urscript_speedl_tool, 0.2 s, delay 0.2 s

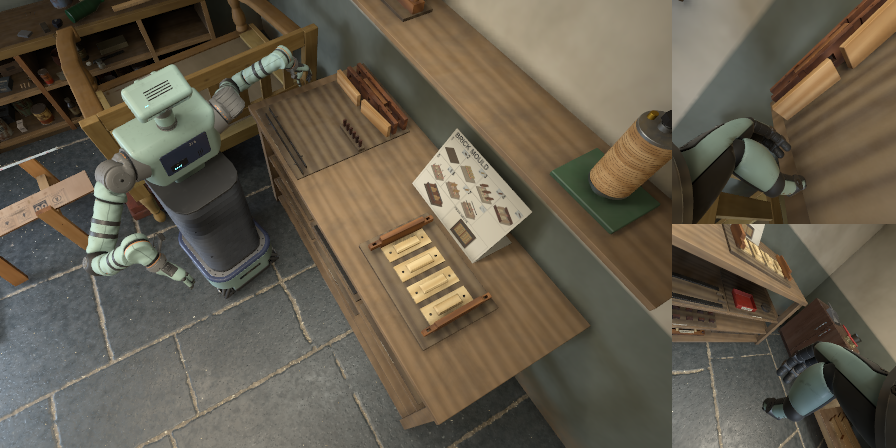R -504 1244 492, 0 100 -1, 89 0 -46, 32, tips 13 17 104, 18 62 105, 3 62 105. L -147 1265 1480, 0 100 0, -74 0 -67, 36, tips 12 -15 105, 18 -63 105, 3 -64 105. Base. Camera 1388, 0 87 50, 100 0 0

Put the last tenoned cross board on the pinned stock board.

speedl(in_tool([0.001, 0.001, 0.000, 0.00, 0.00, 0.00]), a=5) # right
rq_move(153) # right
set_thumb([0.000, 0.000, 0.000]) # right
set_index([0.000, 0.000, 0.000]) # right
set_middle([0.000, 0.000, 0.000]) # right
speedl(in_tool([0.001, -0.002, 0.001, 0.00, 0.00, 0.00]), a=5) # left
rq_move(142) # left
set_thumb([0.000, 0.000, 0.000]) # left
set_index([0.000, 0.000, 0.000]) # left
set_middle([0.000, 0.000, 0.000]) # left
set_base([-0.123, 0.142, -0.29])
